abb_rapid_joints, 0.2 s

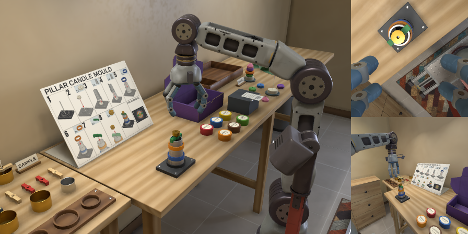R joints -21 -6 82 0 103 150, 617 130 236, 1 0 -100, -63 -78 -1, 70, tips 18 -43 146, 18 43 147, -18 43 146, -18 -43 147. Torso joints 34. Base. Camera 55 976 695, 52 -74 -43, -82 -58 0
MoveAbsJ [-21.3,-5.6,82.0,0.1,103.2,150.0], vmax, fine, tool0;
g_MoveTo 70.2;
Set_thumb [18.4,-42.8,146.4];
Set_index [18.4,43.4,146.6];
Set_middle [-18.4,43.2,146.4];
Set_ring [-18.4,-42.9,146.7];
Set_torso [34.2];
Set_base [0.0,0.0,0.0];

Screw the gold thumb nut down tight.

Stop;
